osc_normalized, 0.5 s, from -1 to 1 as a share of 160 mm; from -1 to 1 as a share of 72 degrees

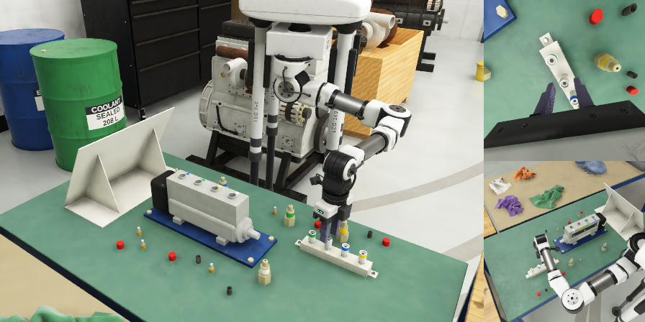R 675 215 75, -1 -1 -100, -87 50 0, 36. Base. Camera 1612 250 809, -83 -26 -48, -30 95 1

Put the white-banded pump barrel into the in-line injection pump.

[-0.001, 0.000, -0.049, 0.000, 0.000, 0.000, 0.99, 0.000, 0.000, 0.000]
